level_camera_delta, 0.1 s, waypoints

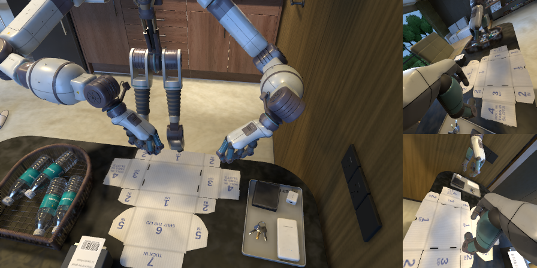R -196 725 665, -1 100 0, 86 1 -50, 25, tips 24 27 137, 24 90 138, 9 54 91. L 113 720 619, -11 99 -1, 90 10 42, 23, tips 23 -28 140, 25 -88 138, 9 -54 91. Base. Camera 910, 0 70 72, 100 0 0

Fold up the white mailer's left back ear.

R507580497500470500507t500495500i500504499m500500502 L439566449497532502508t501505496i499494500m500500502 B500500500
